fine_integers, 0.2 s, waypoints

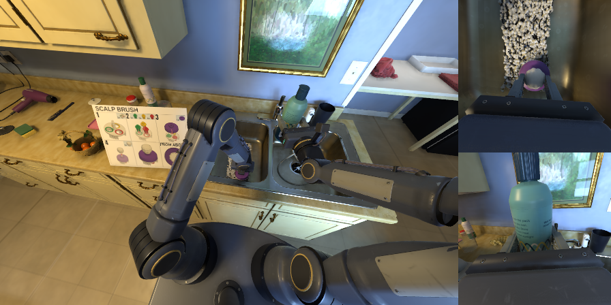R 505 -127 1223, 96 29 0, 29 -96 0, 60. L 489 15 847, 31 -1 -95, -2 -100 0, 40. Base. Head 10 53. Camera 46 11 1585, 59 10 -80, 17 -99 0
50549,-12713,122304,-20657,-3023,-20573,6005,48872,1527,84663,30978,-238,4988,4050,0,0,0,1726,9228

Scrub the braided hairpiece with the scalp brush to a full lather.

50534,-12695,122381,-20648,-3025,-20592,5020,53099,2682,85601,31029,166,4983,3037,8,-11,0,1737,9223
